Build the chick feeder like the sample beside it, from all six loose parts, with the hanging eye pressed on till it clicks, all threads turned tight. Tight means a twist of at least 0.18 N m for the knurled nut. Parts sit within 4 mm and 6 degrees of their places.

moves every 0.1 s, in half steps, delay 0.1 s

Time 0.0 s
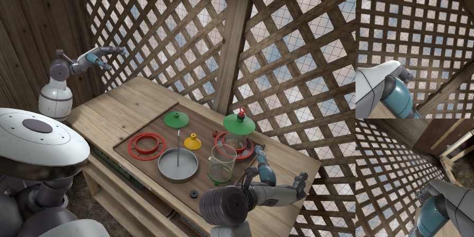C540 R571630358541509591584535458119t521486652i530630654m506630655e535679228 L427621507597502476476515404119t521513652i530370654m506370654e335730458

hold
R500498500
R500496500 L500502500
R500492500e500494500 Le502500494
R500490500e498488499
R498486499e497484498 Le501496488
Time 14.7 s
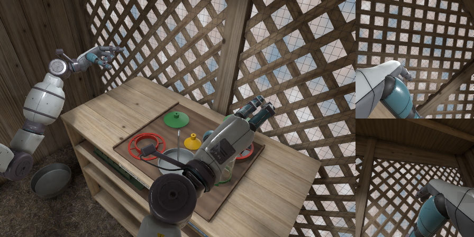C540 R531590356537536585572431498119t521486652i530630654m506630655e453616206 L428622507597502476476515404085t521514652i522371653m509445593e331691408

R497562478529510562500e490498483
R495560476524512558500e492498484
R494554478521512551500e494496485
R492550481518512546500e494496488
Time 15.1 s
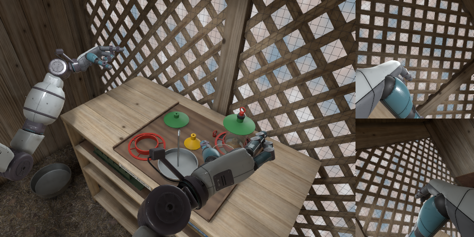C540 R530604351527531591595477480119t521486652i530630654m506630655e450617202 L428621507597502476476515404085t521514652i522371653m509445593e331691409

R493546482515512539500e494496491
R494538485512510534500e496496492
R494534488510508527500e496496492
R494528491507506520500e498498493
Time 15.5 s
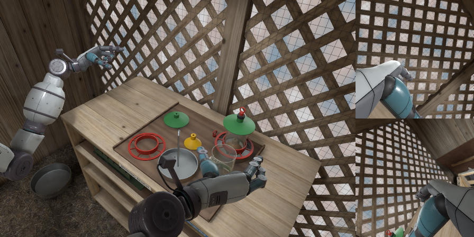C540 R529612348526528592596503472119t521486652i530630654m506630655e449616200 L428621507597502476476515404085t521514652i522371653m509445593e331691409

R496516492505504514500
R498510496501502508500
R498502499
hold
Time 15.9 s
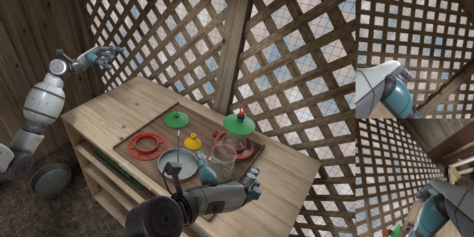C540 R528616346526527593594516469119t521486652i530630654m506630655e449616199 L428621507597502476476515404085t521514652i522371653m509445593e331691409

hold
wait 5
L499500502
L498500503499498502500e489498504
L497500508499496502500e474496511
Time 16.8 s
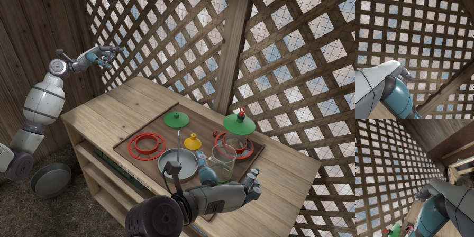C540 R528616346526528593594516469119t521486652i530630654m506630655e449616199 L428621508597502476476515404085t521514652i522371653m509445593e331691409

L495500514499496502500e462492517
L492500517498494503500e450488523
L491498518498492503500e440484527
L491498518499492504500e430480533
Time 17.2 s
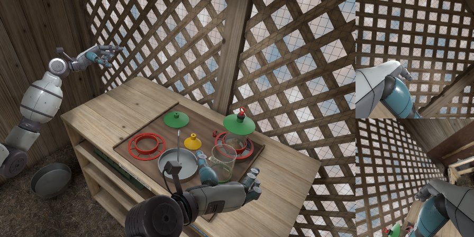C540 R528616346526528593594515469119t521486652i530630654m506630655e449616199 L426621511598504481480513403085t521514652i522371653m509445593e321688413

L495496516499492504500e422474537
L496494515500492503500e417466540
L499496512500494500500e414460541
L501500506500496500500e416454542
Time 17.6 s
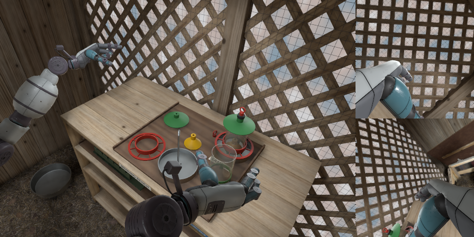C540 R528616346526528593594515469119t521486652i530630654m506630655e449616199 L425621514599506485485513402085t521514652i522371653m509445593e309684419

L506500499502498501500e417448543
L510500493e422444544
L512502487e427440543
L514508481501504498500e434440541
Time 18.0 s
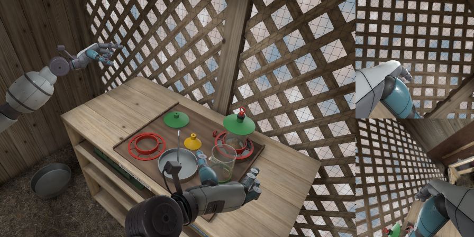C540 R528616346526528593594516469119t521486652i530630654m506630655e449616199 L427620514599507487486514402085t521514652i522371653m509445593e292673428

L515508476501508498500e443440539
L515512476500508500500e452442537
L514510475500508500500e460446533
L514512475500508500500e467452527
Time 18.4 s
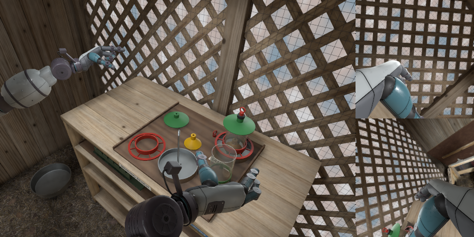C540 R528615346526528593594515469119t521486652i530630654m506630655e449616199 L430622509598506482481515403085t521514652i522371653m509445593e278659438

L511514478498508499500e474458525
L509508482498506499500e480466520
L505508486500504500500e488478513
Le492488507
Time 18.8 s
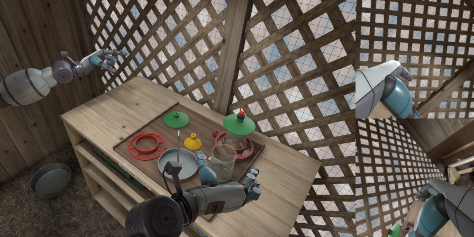C540 R528616346526528593594516469119t521486652i530630654m506630655e449616199 L432625505597506478477514404085t521514652i522371653m509445593e274653441

hold
hold
L500500500
hold
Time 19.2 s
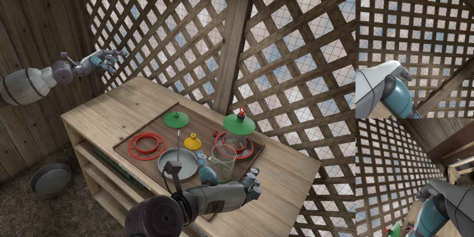C540 R528616346526528593594515469119t521486652i530630654m506630655e449616199 L432625504597506477477515404085t521514652i522371653m509445593e274652442

hold
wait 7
R482514494498500499500 L517512488500500503500t500497501i500510502
R461532488496498499500 L535526474500500507500t500494501i500514502
R440550483492494497500e471510466 L554540458500498510500t500491501i500515501
